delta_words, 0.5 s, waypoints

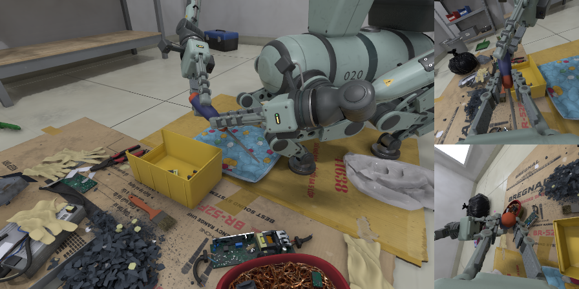R -40 200 471, 15 47 -87, -40 83 38, 28. L 6 223 433, -81 34 47, 53 11 84, 23. Camera 530, -2 55 83, 100 3 0

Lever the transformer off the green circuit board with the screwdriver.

R right 5 down 4 near 2 tipaway 1 ccw 1 tipleft 2 close 28 L right 60 up 14 near 34 tipaway 0 open 18
